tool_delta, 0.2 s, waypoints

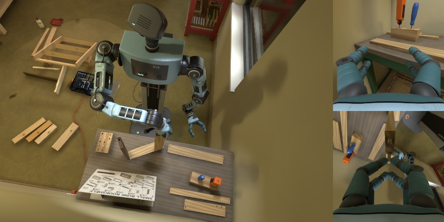R 84 1004 331, 35 93 9, -35 4 93, 4, tips 18 -9 131, 19 11 131, -19 6 131, -19 -6 131. L 361 1394 441, 36 2 -93, -93 2 -36, 84, tips 19 50 131, 19 -51 131, -19 -50 131, -19 50 131. Base. Camera 1441, 7 91 40, 100 -8 0

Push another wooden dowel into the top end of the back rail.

R501501501500500500496t500503499i500494498m500496499r500504499 L500500500500500500499t500501501i500500500m500500500 B500500500
